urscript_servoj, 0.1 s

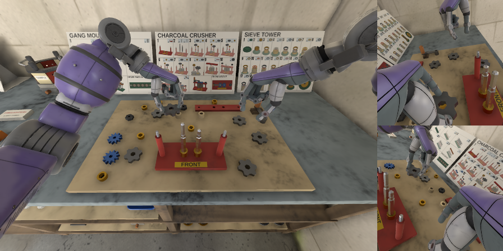R joints 104 65 -54 117 95 -73 17, 470 -171 177, -14 18 -97, 80 61 -1, 21, tips 15 22 124, 15 72 125, 7 44 74, -10 40 66. L joints 94 23 -35 80 88 -99 -17, 532 57 146, -33 -12 -94, -34 94 0, 24, tips 15 -21 124, 15 -74 126, 6 -45 62, -11 -43 56. Torso joints 366. Base. Head 0 45. Camera 186 0 407, 71 0 -71, 0 -100 0
servoj([1.8071, 1.1355, -0.9397, 2.0345, 1.6659, -1.2736, 0.2954]) # right
rq_move(199) # right
set_thumb([0.015, 0.022, 0.124]) # right
set_index([0.015, 0.072, 0.125]) # right
set_middle([0.007, 0.044, 0.074]) # right
set_ring([-0.010, 0.040, 0.066]) # right
servoj([1.6483, 0.3958, -0.6026, 1.3928, 1.5374, -1.7339, -0.2922]) # left
rq_move(191) # left
set_thumb([0.015, -0.021, 0.124]) # left
set_index([0.015, -0.074, 0.126]) # left
set_middle([0.006, -0.045, 0.062]) # left
set_ring([-0.011, -0.043, 0.056]) # left
set_torso([0.366])
set_base([0.000, 0.000, 0.0000])
set_head([-0.0009, 0.7864])

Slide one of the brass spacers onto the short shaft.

servoj([1.7745, 0.9998, -0.9799, 1.9432, 1.6338, -1.2428, 0.2298]) # right
set_thumb([0.016, 0.022, 0.124]) # right
set_middle([0.007, 0.043, 0.074]) # right
servoj([1.6316, 0.4424, -0.5867, 1.6337, 1.5684, -1.7109, -0.0295]) # left
rq_move(233) # left
set_thumb([0.016, -0.032, 0.122]) # left
set_index([0.016, -0.062, 0.124]) # left
set_middle([0.006, -0.044, 0.063]) # left
set_base([0.000, 0.000, -0.0001])
